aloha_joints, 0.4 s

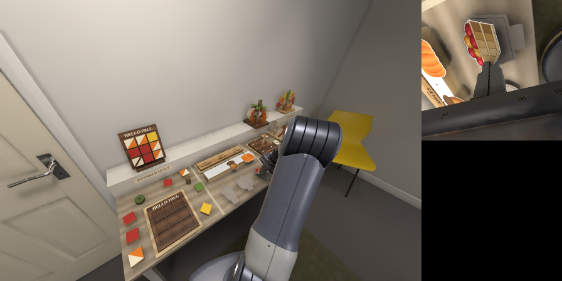R joints 44 38 87 24 47 13, 465 -294 52, 33 10 -94, -90 -28 -34, 0. Torso joints 419. Base. Camera 25 129 664, 78 -21 -59, -26 -96 0
[0.760, 0.669, 1.525, 0.421, 0.813, 0.236, 0.00, 0.419, 0.000, 0.000, 0.000]

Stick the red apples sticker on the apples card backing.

[0.759, 0.670, 1.530, 0.424, 0.808, 0.232, 0.00, 0.419, 0.000, 0.000, 0.000]
